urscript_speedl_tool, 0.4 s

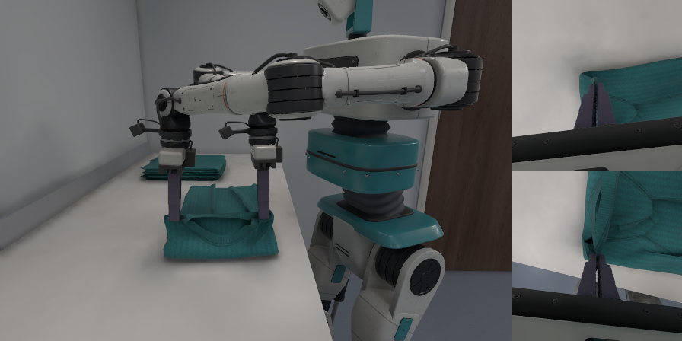R 20 298 725, 2 100 -7, -8 8 99, 4. L -188 298 710, -7 100 3, -8 -4 100, 4. Base. Camera 399, 0 26 97, 100 -1 0

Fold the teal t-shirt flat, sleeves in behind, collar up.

speedl(in_tool([-0.002, 0.091, -0.012, 0.02, 0.01, 0.00]), a=5) # right
rq_move(249) # right
speedl(in_tool([0.000, 0.093, -0.002, -0.03, 0.02, 0.00]), a=5) # left
rq_move(253) # left
set_base([0.000, 0.000, 0.000])
